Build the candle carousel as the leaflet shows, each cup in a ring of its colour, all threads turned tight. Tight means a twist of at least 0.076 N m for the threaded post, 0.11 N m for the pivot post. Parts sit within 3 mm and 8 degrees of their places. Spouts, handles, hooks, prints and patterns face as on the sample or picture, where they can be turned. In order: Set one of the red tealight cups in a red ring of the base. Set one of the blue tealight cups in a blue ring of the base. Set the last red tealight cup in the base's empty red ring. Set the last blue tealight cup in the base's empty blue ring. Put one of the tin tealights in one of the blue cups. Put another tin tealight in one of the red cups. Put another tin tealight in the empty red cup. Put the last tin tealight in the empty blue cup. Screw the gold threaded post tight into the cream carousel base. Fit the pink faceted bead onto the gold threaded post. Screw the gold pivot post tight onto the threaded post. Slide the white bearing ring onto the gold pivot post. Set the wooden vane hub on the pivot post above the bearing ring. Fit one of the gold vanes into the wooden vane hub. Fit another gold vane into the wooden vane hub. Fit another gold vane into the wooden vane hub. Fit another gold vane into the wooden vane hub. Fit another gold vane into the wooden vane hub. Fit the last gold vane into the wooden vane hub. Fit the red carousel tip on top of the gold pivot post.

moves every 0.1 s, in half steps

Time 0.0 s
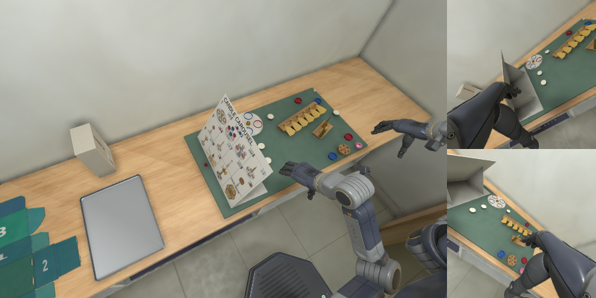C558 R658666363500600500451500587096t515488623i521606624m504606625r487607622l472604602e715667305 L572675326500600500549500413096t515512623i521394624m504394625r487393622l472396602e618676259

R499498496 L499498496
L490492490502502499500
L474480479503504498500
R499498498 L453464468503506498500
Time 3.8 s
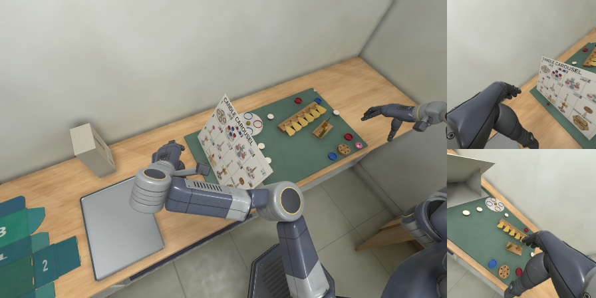C558 R653666383500600500443500582096t515488623i521606624m504606625r487607622l472604602e715667326 L476648326518597515524510404096t515512623i521394624m504394625r487393622l472396602e539629294

B534451540
B536449542
B535449543
B534451541
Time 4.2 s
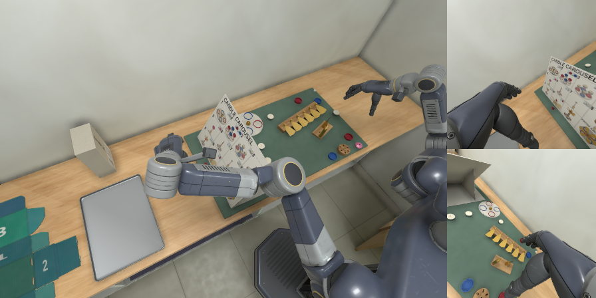C558 R644666413500600500433500574096t515488623i521606624m504606625r487607622l472604602e713667363 L476647333516597517537510407096t515512623i521394624m504394625r487393622l472396602e542629309

B531455538
R500496493 B527461533
B521468526
B515477518
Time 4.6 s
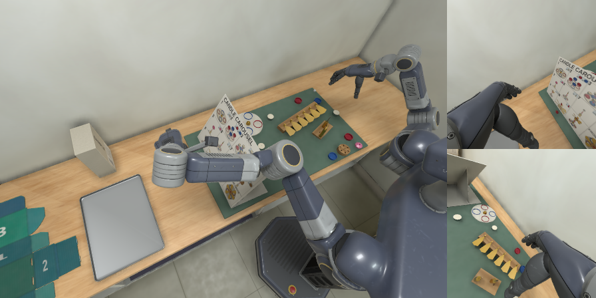C558 R635666433500600499426501567096t515488623i521606624m504606625r487607622l472604602e707667392 L475648338514597518545510411096t515512623i521394624m504394625r487393622l472396602e543629320

B508488510
hold
hold
hold
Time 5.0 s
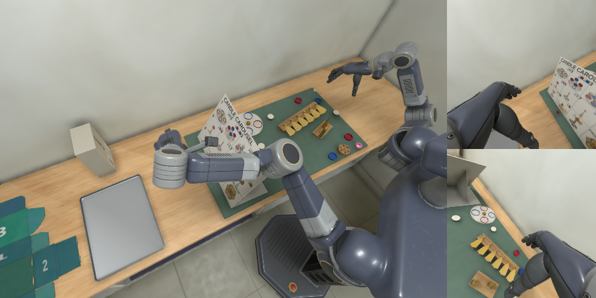C558 R633665434500600500425500567096t515488623i521606624m504606625r487607622l472604602e706667397 L474647336514597519546510412096t515512623i521394624m504394625r487393622l472396602e543629322

hold
hold
hold
hold
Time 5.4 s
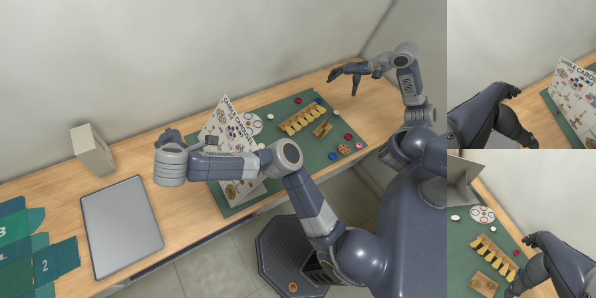C558 R634666435500600500425500567096t515488623i521606624m504606625r487607622l472604602e706667397 L474647338514597518546510412096t515512623i521394624m504394625r487393622l472396602e543629322

hold
hold
Rr500499500
Ri501500500m501500500r500482501l500495503
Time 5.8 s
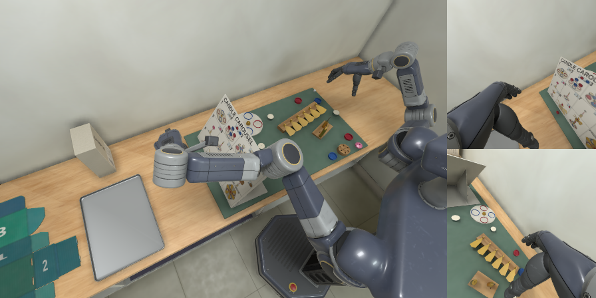C558 R634666434500600500425500567096t515488623i521606624m504606625r487606622l472604602e706667397 L474647337514597518546510412096t515512623i521394624m504394625r487393622l472396602e543629323

Ri502500500r501452490l503467506
Ri502500500m502500500r502438461l507440489
Rr502456449l507443460
Rr501482461l502470455
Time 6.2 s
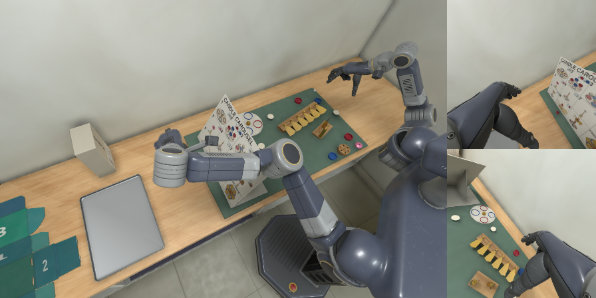C558 R634666434500600500425500567096t515488623i523606624m506606625r489541579l478539580e706667397 L474647337514597518546510412096t515512623i521394624m504394625r487393622l472396602e543629323

Rr501498480l500494469 L500500497
Rl501501489
R499500498t500503501i501494501m500497500r500500495l501501496
R498504504t500511501i501485501m500488500r500500498
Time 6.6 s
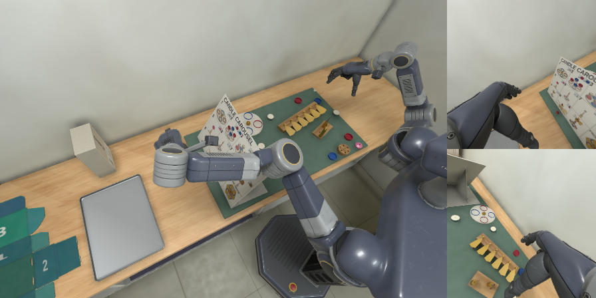C558 R633666435500600500425500567096t515489623i524601625m506605625r490540566l479539560e706667397 L474647338514597518546510412096t515512623i521394624m504394625r487393622l472396602e543629323

R495508514t500511501i500486501m500488500l500500499
R490522527t500512500i500489500m500488500
R486538541t500511500i500489500m500488500
R483552550t500513500m500488500
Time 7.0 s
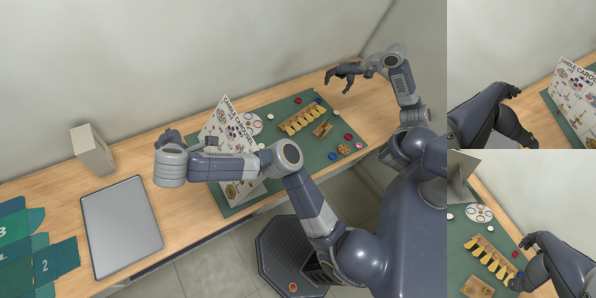C558 R631673442500600499425501567066t515505624i524584626m506588625r490540566l478539560e704670399 L474647338514597518546510412096t515512623i521394624m504394625r487393622l472396602e543629323

R482562556t500506500i500496500m500495500
R482568556t500505500i500498500m500495500e479534506
R482572556502498499500i500498500m500498500e481530504
R482572556t500510499i499494499m500494499r500500498l501500498e479528506
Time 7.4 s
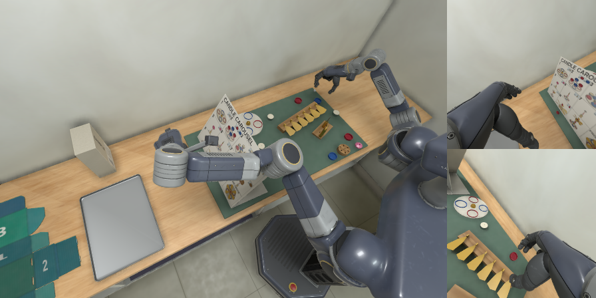C558 R627688456501600499425501566054t515512624i524581626m506582625r490540566l478539560e699677400 L474647338514597518546510412096t515512623i521394624m504394625r487393622l472396602e543629323

R482572556t500502500i500499500m500499500r500501500l501500500e475530506
R482572556501500502500i500501500r500500501e473528508
R481572554r500500501l500500501
R482574553503498500500t500498500
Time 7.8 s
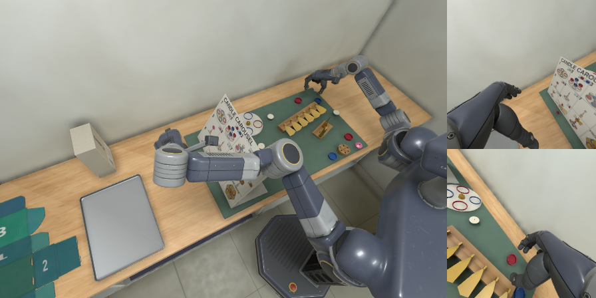C558 R623705469500600499424501565052t515514624i524580625m506581625r490540566l479539560e694683402 L474647338514597518546510412096t515512623i521394624m504394625r487393622l472396602e543629323

R482574553
R484572549
R485568544e468512511
R488560534
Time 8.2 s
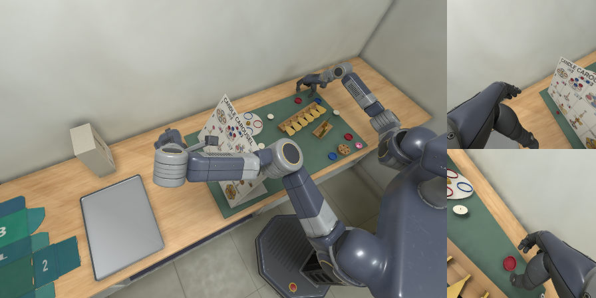C558 R619721480500600500424501565053t515513624i524580625m506581625r490540566l479539560e686688404 L474647338514597518546510412096t515512623i521394624m504394625r487393622l472396602e543629323

R491550524
R495532514
R499516506
R500506500
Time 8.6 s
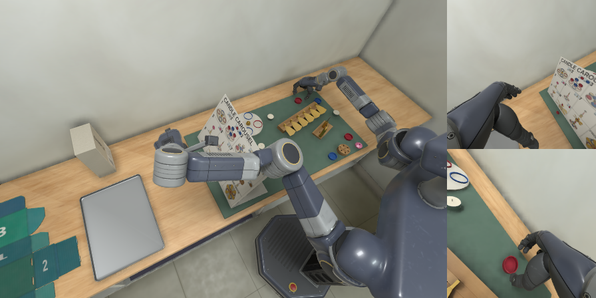C558 R618728483500600500424500565053t515513624i524580625m506581625r490540566l479539560e683690404 L474647338514597518546510412096t515512623i521394624m504394625r487393622l472396602e543629323

hold
R500498497
R500498497
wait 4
R501494494
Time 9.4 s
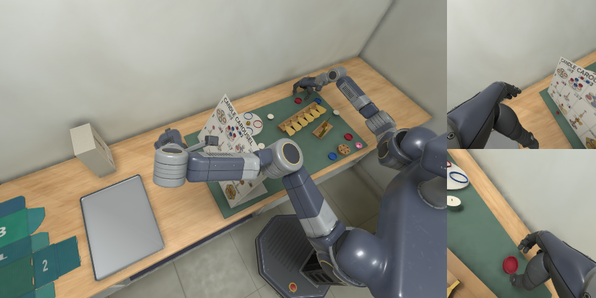C558 R618728483500600500424500565053t515513624i524580625m506581625r490540566l479539560e683690404 L474647338514597518546510412096t515512623i521394624m504394625r487393622l472396602e543629323

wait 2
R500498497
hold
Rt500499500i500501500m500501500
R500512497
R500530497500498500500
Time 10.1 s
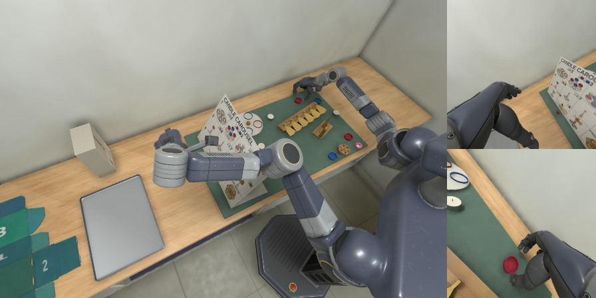C558 R618729483500600500424500565054t515512624i524581625m506581625r490540566l479539560e683691404 L474647338514597518546510412096t515512623i521394624m504394625r487393622l472396602e543629323

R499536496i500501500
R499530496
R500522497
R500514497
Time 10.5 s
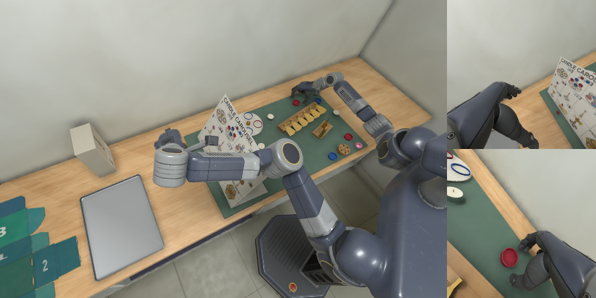C558 R618736482500600500424500564054t515512624i524582625m506582625r490540566l479539560e681694403 L474647338514597518546510412096t515512623i521394624m504394625r487393622l472396602e543629323

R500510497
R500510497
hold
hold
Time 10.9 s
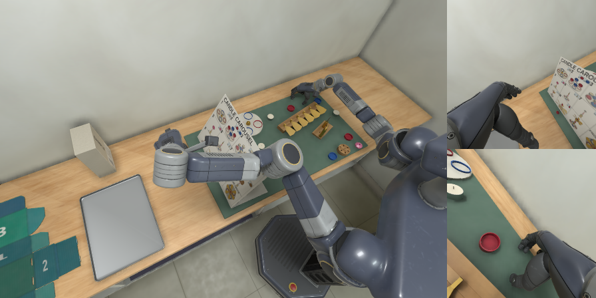C558 R618738482500600500423500564054t515512624i524582625m506581625r490540566l479539560e681694402 L474647337514597518546510412096t515512623i521394624m504394625r487393622l472396602e543629323

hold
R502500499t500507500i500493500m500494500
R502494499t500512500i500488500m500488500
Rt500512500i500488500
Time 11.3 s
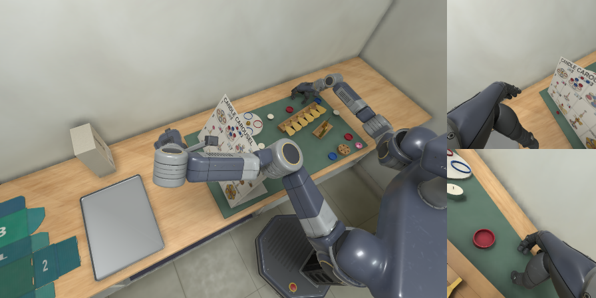C558 R618738483500600500423500564038t515520624i524573625m506573625r490540566l479539560e681694402 L474648338514597518546510412096t515512623i521394624m504394625r487393622l472396602e543629323

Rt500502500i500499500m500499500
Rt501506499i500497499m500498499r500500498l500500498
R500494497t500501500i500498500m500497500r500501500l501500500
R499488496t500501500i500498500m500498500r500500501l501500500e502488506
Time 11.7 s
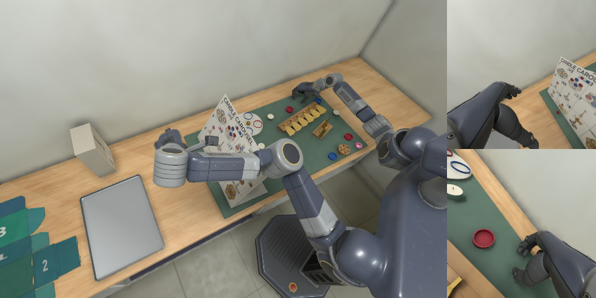C558 R618737483500600500423500564030t515525624i524569625m506569625r490540565l479539559e681694403 L474647338514597518546510412096t515512623i521394624m504394625r487393622l472396602e543629323

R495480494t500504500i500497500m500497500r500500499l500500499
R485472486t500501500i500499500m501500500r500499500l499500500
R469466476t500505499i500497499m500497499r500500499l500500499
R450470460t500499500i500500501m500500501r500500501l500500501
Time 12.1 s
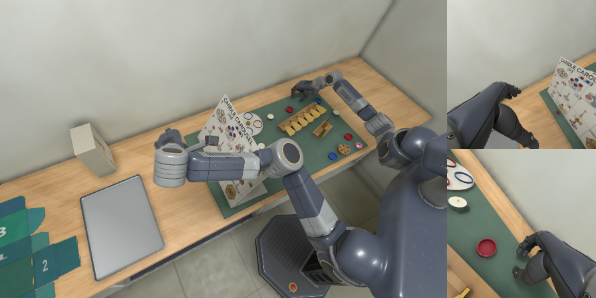C558 R613731479500600500424500564025t515527624i524567625m506568625r490540565l479539559e682692403 L474647338514597518546510412096t515512623i521394624m504394625r487393622l472396602e544629323

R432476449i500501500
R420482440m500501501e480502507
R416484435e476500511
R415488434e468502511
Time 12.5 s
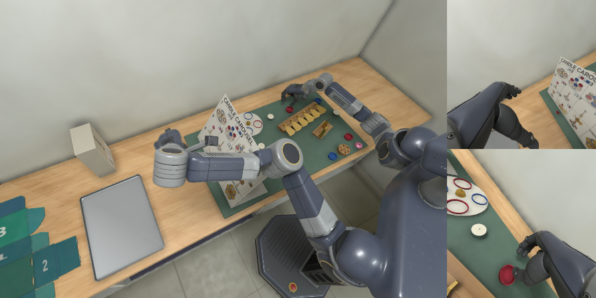C558 R596728466500600500424500564028t515526624i524569625m506569626r490540566l478539559e678693404 L474648338514597518546510412096t515512623i521394624m504394625r487393622l472396602e543629323

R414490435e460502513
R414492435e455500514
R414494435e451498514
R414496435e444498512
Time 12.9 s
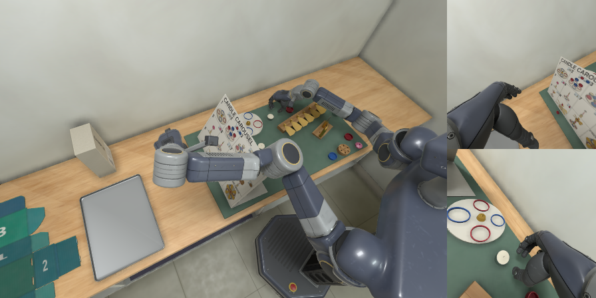C558 R576726452500600500424500564028t515526624i524569625m506569626r490540566l478539559e669693407 L474647338514597518546510412096t515512623i521394624m504394625r487393622l472396602e544629323

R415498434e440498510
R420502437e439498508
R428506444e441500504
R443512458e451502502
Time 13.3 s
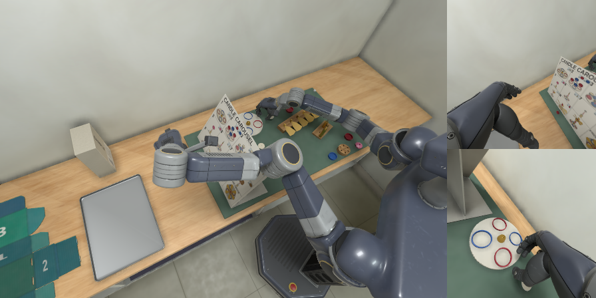C558 R559728439500600500423500564028t515526624i524569625m506569626r490540566l478539559e656693409 L474648337514597518546510412096t515512623i521394624m504394625r487393622l472396602e544629323

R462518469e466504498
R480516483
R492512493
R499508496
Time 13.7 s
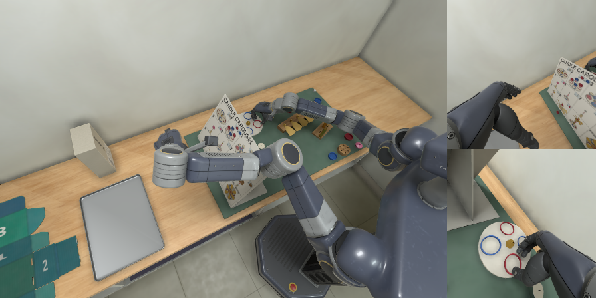C558 R555731436500600500424500564028t515526624i524569625m506569626r490540566l478539559e652694408 L474647337514597518546510412096t515512623i521394624m504394625r487393622l472396602e544629323

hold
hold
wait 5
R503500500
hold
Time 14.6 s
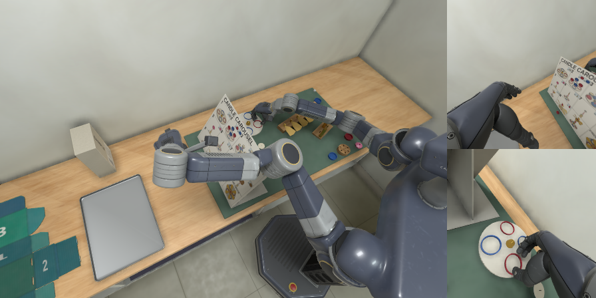C558 R555732437500600500423500564028t515526624i524569625m506569626r490540566l478539559e652694408 L474648337514597518546510412096t515512623i521394624m504394625r487393622l472396602e544629323

R502498499
hold
Rt500495500i500504500m500505499
R508492501500498500500t500487500i500512500m500512499
R519486508500494500500
R537480520500490500500m500507500
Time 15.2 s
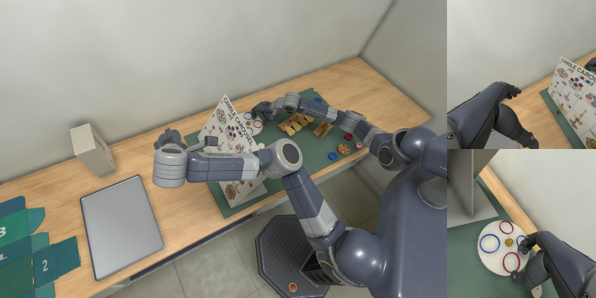C558 R557730437500600500422500563047t515516624i524578625m506578625r490540566l478539559e654694408 L474648337514597518546510412096t515512623i521394624m504394625r487393622l472396602e544629323

R556476531500484500500
R569478538500476500500
R578482544500470500500e559490498
R580486547500468500500e556486498
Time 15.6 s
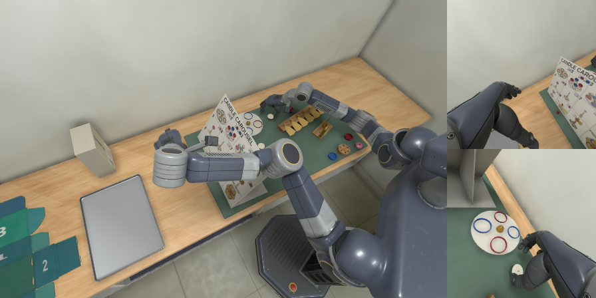C558 R571726446500600500413500549052t515513624i524581625m506580625r490540566l478539559e666692408 L474647337514597518546510412096t515512623i521394624m504394625r487393622l472396602e544629323

R579488546500468500500e546488498
R579492546500466500500e535490496
R581496544500466500500e528490497
R577500542500470500500e520490500
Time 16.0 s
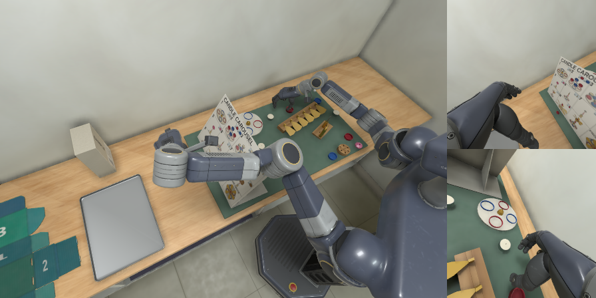C558 R589724456500600500403500525053t515513624i524581625m506580625r490540566l478539559e675690407 L474647338514597518546510412096t515512623i521394624m504394625r487393622l472396602e543629323

R572504539500476500500e514490502
R558510531500482500500
R541514522500488500500
R523514510502492499500
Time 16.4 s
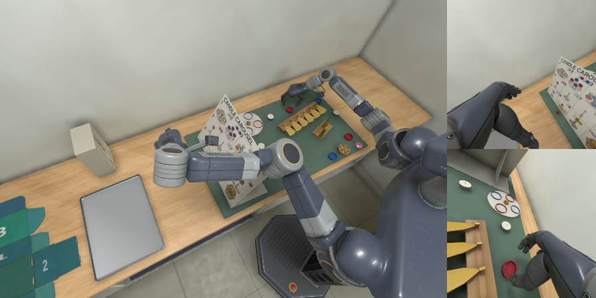C558 R601727464499600500401499511053t515513624i524581625m506580625r490540566l478539559e677689407 L474647338514597518546510412096t515512623i521394624m504394625r487393622l472396602e543629323

R510512503
hold
hold
hold
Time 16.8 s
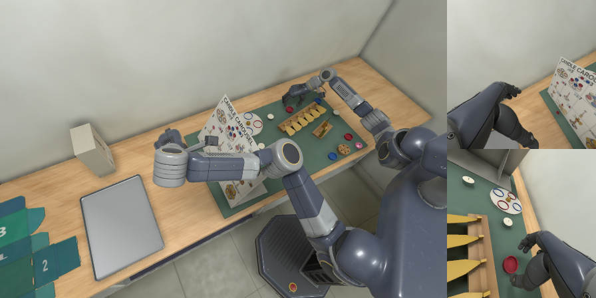C558 R603728465500600500400500510053t515513624i524581625m506580625r490540566l478539559e677690407 L474647338514597518546510412096t515512623i521394624m504394625r487393622l472396602e543629323

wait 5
R499498496
hold
R500498497
hold
R500500497
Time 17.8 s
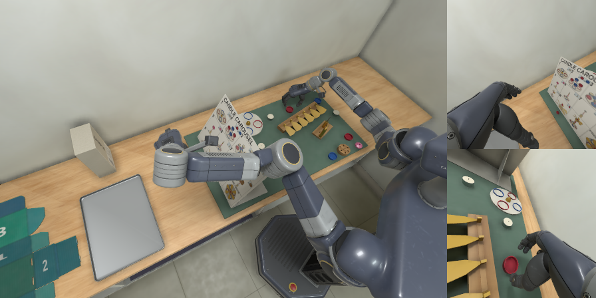C558 R603728464500600500400500510053t515513624i524581625m506580625r490540566l478539559e677690407 L474647338514597518546510412096t515512623i521394624m504394625r487393622l472396602e543629323

R500512497
R502526496
R502532496
R503530498
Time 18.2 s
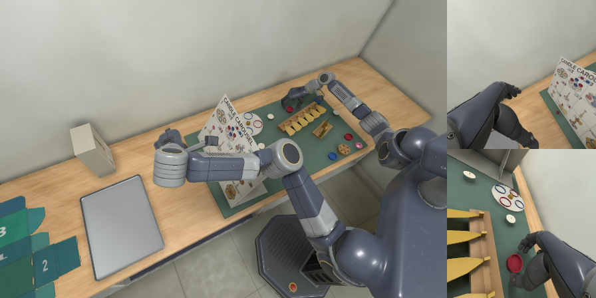C558 R603733464500600500400500510053t515513624i524581625m506580625r490540566l478539559e677692405 L474647338514597518546510412096t515512623i521394624m504394625r487393622l472396602e543629323

R500522497
R500512497
R500504497
hold
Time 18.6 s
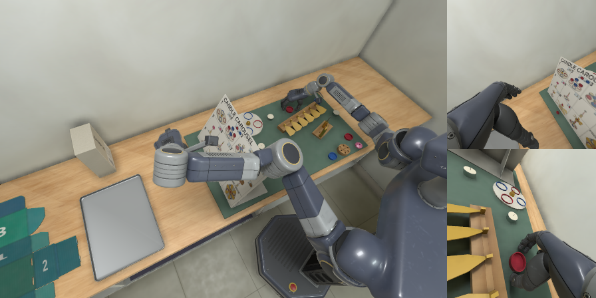C558 R603737464500600500400500510053t515513624i524581625m506580625r490540566l478539559e676694405 L474647338514597518546510412096t515512623i521394624m504394625r487393622l472396602e543629323

hold
R500498497t500505500i500496500m500496500
R500500497t500513500i500488500m500488500
Rt500505500i500495500m500495500
Rt500505500r500500499l501500499
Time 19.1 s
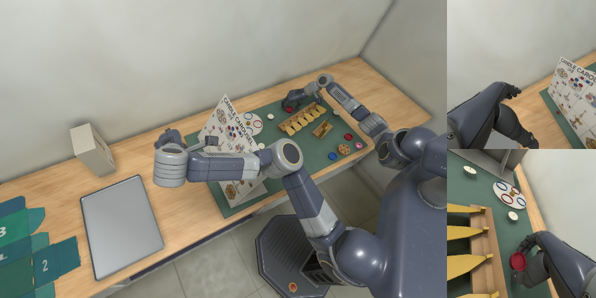C558 R603737464500600500400500510039t515519624i524574625m506574625r490540566l478539559e676694405 L474647338514597518546510412096t515512623i521394624m504394625r487393622l472396602e543629323

Rt500508499i499498500m500499499r500500497l501500497
Rt501511498i499496499m500496499
R500490497r500500497l501500497
R498480497t501510498i500493499m500493499r500500497l501500497
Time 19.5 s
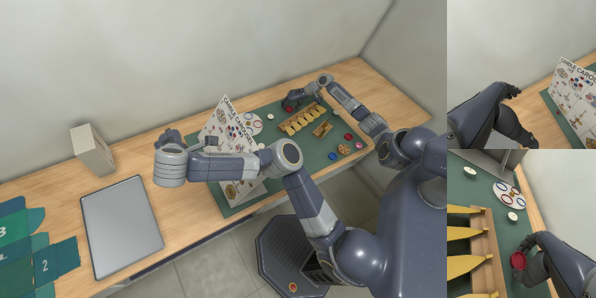C558 R603736464500600500400500510036t515523624i523574625m506574625r490540562l479539556e677694405 L474647338514597518546510412096t515512623i521394624m504394625r487393622l472396602e543629323

R488472491500502500500
R477468482500506500500r500500497l500500498e499486508
R458468474500512500500m500495498r500500497l500500498
R442472463500516500500
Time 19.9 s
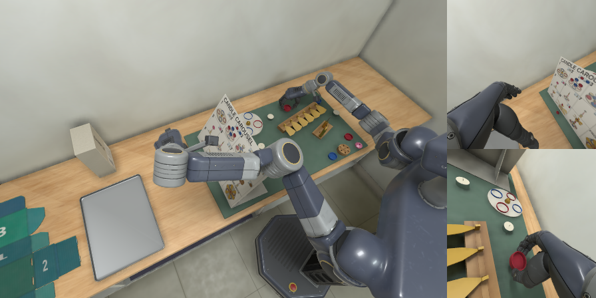C558 R596730460500600500401500516036t515522624i524573625m506573625r491540559l479539553e677692406 L474647338514597518546510412096t515512623i521394624m504394625r487393622l472396602e544629323

R428480454500522500500
R421484452500526500500i499495499m500495499r499501498l500501499
R418486451500528500500e468498511
R419488448500530500500e461494514
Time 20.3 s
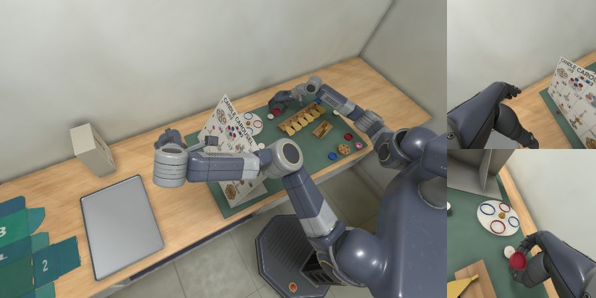C558 R578727450501600500406501535036t515522624i524573625m506573625r490540557l479540552e671692407 L474648338514597518546510412096t515512623i521394624m504394625r487393622l472396602e544629323

R419492448500530500500r500502499l500501499e451496512
R420496450501528502500e443498510
R425502454500524503500e442498509
R434506459498520501500
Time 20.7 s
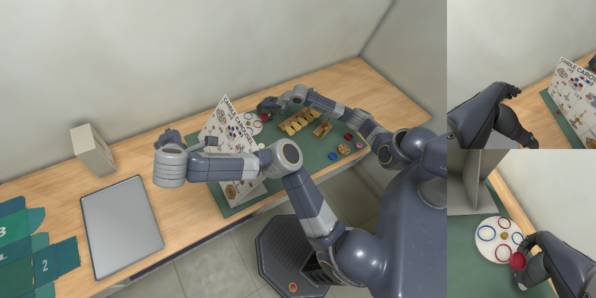C558 R561727440500600500415500553036t515522624i524573625m506573625r490542556l478541551e660692409 L474648337514597518546510412096t515512623i521394624m504394625r487393622l472396602e544629323

R453512470500514500500
R470518480500508500500
R486516488500504500500
R495512494
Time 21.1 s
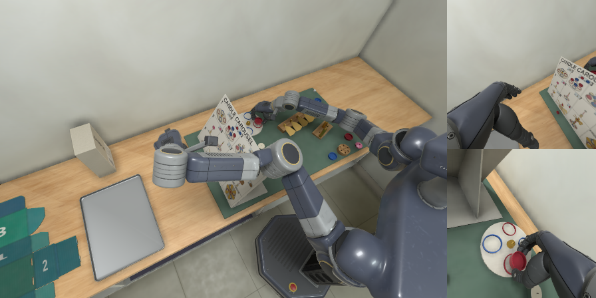C558 R555730436500600500418501558036t515522624i524573625m506573625r490542556l478541551e653693409 L474647337514597518546510412096t515512623i521394624m504394625r487393622l472396602e544629323

hold
R502502499
hold
hold
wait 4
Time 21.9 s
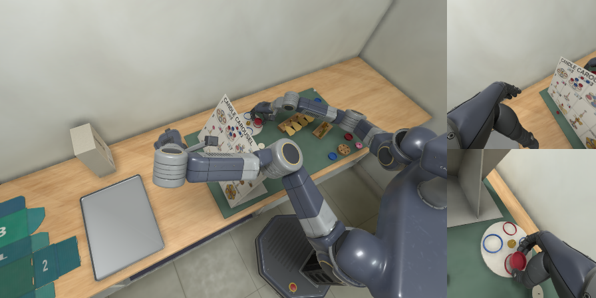C558 R555731436500600500418500557036t515522624i524573625m506573625r490542556l478541551e653693409 L474647337514597518546510412096t515512623i521394624m504394625r487393622l472396602e544629323

R502498499
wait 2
R505504496506502501500
R506510495508502501500
R504512495508500501500
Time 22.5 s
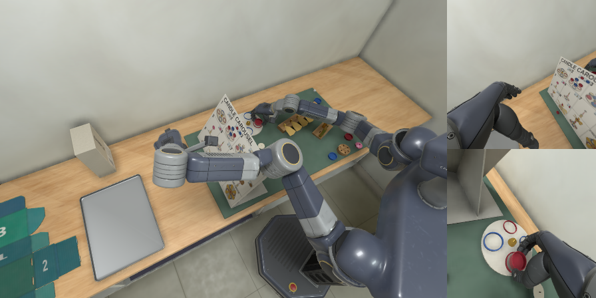C558 R556733436500600504419498558036t515522624i524573625m506573625r490542556l478541551e654694408 L474647337514597518546510412096t515512623i521394624m504394625r487393622l472396602e544629323

R500512497
R499512496503498500500
R500512497
R502506499
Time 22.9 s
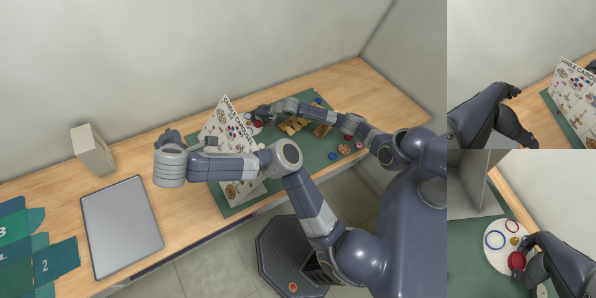C558 R555735436499600506418496557036t515522624i524573625m506573625r490542556l478541551e655696407 L474647337514597518546510412096t515512623i521394624m504394625r487393622l472396602e544629323

hold
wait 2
Rt500505499i500497499m500497499
R502500499t501500500i500500501m500499500
Rt500499500i500502500m500502500
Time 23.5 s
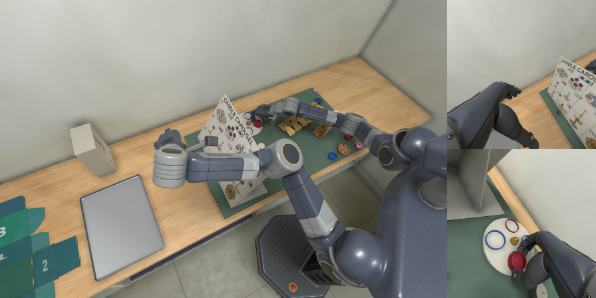C558 R555735436499600506418496557037t515521624i524573625m507573625r490542556l478541551e655696407 L474648337514597518546510412096t515512623i521394624m504394625r487393622l472396602e543629323

R502498499t500498500i500503500m500503500
R503490498t500497500i500504499m500505500
R506480501t500493500i500506500m500507500r500499502l500499502
R518472507i500504500m500505500l501498503
